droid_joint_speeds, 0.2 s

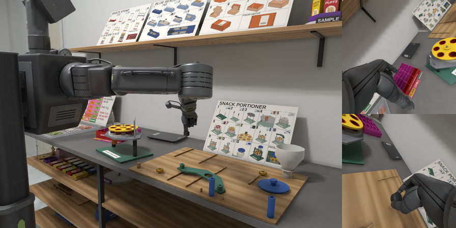R joints 95 75 -106 112 73 -44 23, 510 -304 162, 0 -1 -100, 93 36 0, 9, tips 13 24 104, 13 55 105, 5 38 53, -9 36 47, -18 35 43. L joints 122 75 -105 108 96 -66 10, 503 321 331, 0 0 -100, -92 39 0, 54, tips 13 6 104, 12 -85 105, 5 -36 62, -8 -34 55, -18 -32 50. Torso joints 754. Base. Camera -448 -795 420, 85 50 -16, 51 -86 1

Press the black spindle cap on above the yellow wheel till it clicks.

[0.09, -0.47, 0.04, 0.27, -0.40, -0.30, 0.88, 1.00, 0.000, 0.000, 0.000, 0.000, 0.000, 0.000, 0.000, 0.000, 0.000, 0.000, 0.000, 0.000, 0.000, 0.000, 0.000, 0.03, 0.01, -0.07, 0.02, -0.01, 0.05, 0.01, 0.32, 0.000, 0.000, 0.000, 0.000, 0.000, 0.000, 0.000, 0.000, 0.000, 0.000, 0.000, 0.000, 0.000, 0.000, 0.000, 0.015, 0.000, 0.000, 0.00]
